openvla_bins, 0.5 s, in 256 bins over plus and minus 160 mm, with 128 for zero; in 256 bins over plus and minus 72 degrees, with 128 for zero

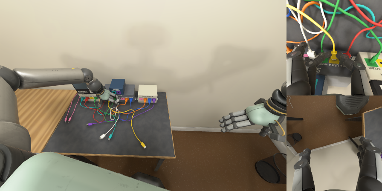R 414 139 449, 0 67 74, -97 -19 17, 126, tips 0 -75 145, 23 74 147, 0 74 147, -23 74 147. L -267 39 835, 8 44 89, -99 -3 10, 9, tips 0 13 144, 23 -78 145, 0 -14 146, -23 -78 145. Base. Camera 703, 0 -67 -75

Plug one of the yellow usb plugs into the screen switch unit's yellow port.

128 128 128 128 128 128 255 128 128 128 128 128 128 128 128 128 128 128 128 128 130 127 128 129 128 0 128 127 127 128 128 128 128 130 126 128 128 128 128 128 128
